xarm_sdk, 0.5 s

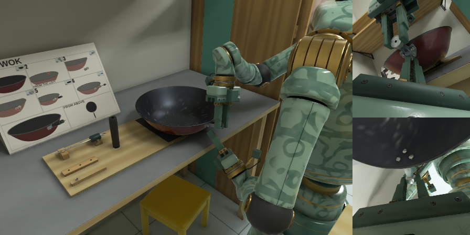R 310 161 101, -16 31 -94, -30 -92 -25, 22. L 342 159 49, 80 -21 56, 22 -76 -61, 7. Base. Camera 24 830 537, 49 -71 -50, -82 -57 1
right.set_servo_cartesian([310.1, 161.4, 101.2, -165.1, 13.7, -14.3])
right.set_gripper_position(174)
left.set_servo_cartesian([342.2, 158.9, 49.1, -47.6, -34.6, -132.3])
left.set_gripper_position(55)
base.move(0.0, 0.0, 0.0)

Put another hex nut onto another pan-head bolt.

right.set_servo_cartesian([310.1, 161.4, 101.3, -165.1, 13.7, -14.3])
right.set_gripper_position(0)
left.set_servo_cartesian([338.3, 175.8, 61.9, -47.4, -34.5, -132.4])
left.set_gripper_position(1)
